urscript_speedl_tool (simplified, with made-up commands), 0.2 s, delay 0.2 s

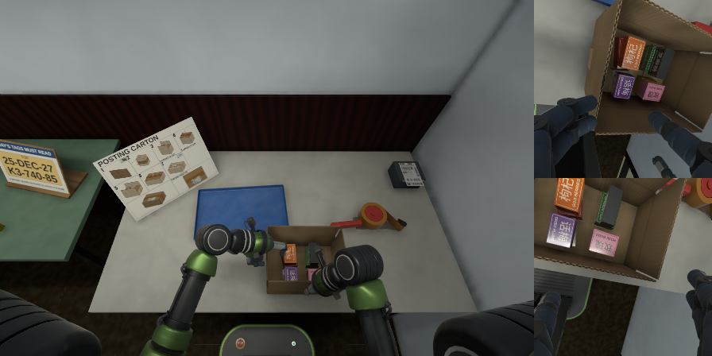R 184 767 175, 26 95 20, 89 -31 34, 126, tips 0 -75 146, 12 74 147, -12 74 147. L 13 774 248, 35 94 2, 92 -35 17, 52, tips 0 35 146, 12 -35 147, -12 -34 147. Base. Head 0 55. Camera 1020, 0 82 57, 100 0 0

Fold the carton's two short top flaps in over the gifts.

right: speedl(in_tool([0.154, 0.059, 0.207, 0.47, 0.27, 0.45]), a=5)
right: rq_move(0)
right: set_thumb([0.000, 0.000, 0.000])
right: set_index([0.000, 0.000, 0.000])
right: set_middle([0.000, 0.000, 0.000])
left: speedl(in_tool([0.073, -0.094, 0.095, -0.30, 0.29, -0.29]), a=5)
left: rq_move(179)
left: set_thumb([0.000, -0.015, 0.000])
left: set_index([0.000, 0.014, 0.000])
left: set_middle([0.000, 0.014, 0.000])
set_base([0.000, 0.000, 0.00])
set_head([0.00, 0.00])
